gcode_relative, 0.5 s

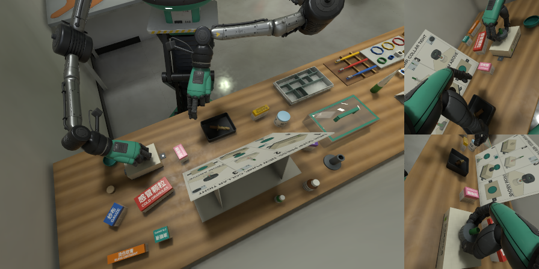R 523 -165 881, 0 -1 -100, -1 100 -1, 34, tips 15 22 124, 24 70 125, 6 71 124, -10 43 56, -22 42 51. L 350 53 968, -1 1 -100, -98 19 2, 96, tips 15 12 123, 24 -106 124, 7 -106 125, -10 -40 66, -22 -39 59. Base. Camera 764 99 1517, -46 -4 -89, 0 100 -4

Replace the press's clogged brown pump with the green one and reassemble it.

T1 G91 G1 X0.1 Y-0.1 Z-1.3 A0.0 B-0.3 C-53.8 S19.0
